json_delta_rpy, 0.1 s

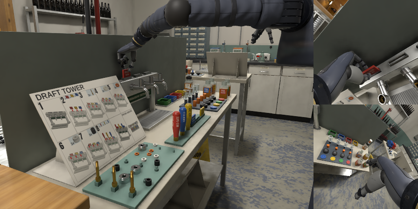R 420 -379 1226, 0 0 -100, 100 0 0, 96, tips 15 -12 123, 21 106 124, 4 106 125, -13 107 122, -28 104 102. L 687 416 1102, 11 5 -99, -91 -40 -12, 5, tips 15 -32 125, 15 -62 126, 7 -43 72, -10 -41 63, -22 -39 58. Base. Camera -282 1059 1233, 73 -63 -26, -65 -76 0

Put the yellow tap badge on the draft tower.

{"left": {"position": {"x": -4.2, "y": -8.0, "z": 7.1}, "grip": 0.10, "thumb": {"thumb_x": 0.1, "thumb_y": 1.4, "thumb_z": 0.0}, "index": {"index_x": 0.1, "index_y": -1.6, "index_z": 0.0}, "ring": {"ring_x": 0.0, "ring_y": 0.1, "ring_z": 1.2}}}
